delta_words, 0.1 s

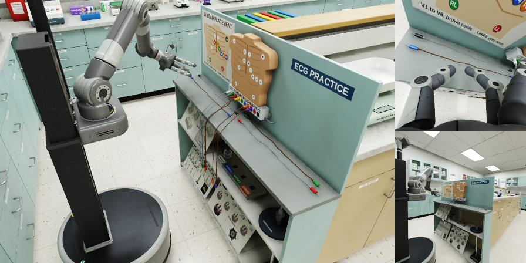R -88 686 1663, 79 59 15, 42 -35 -83, 20, tips 0 -23 175, 30 125 157, 0 21 178, -30 124 158. Base. Camera 1580, -1 56 83, 100 2 0

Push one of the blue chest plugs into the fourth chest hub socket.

R left 16 down 22 away 46 tipaway 5 cw 1 tipleft 5 open 1t500501500i500501500m500499500r500501499
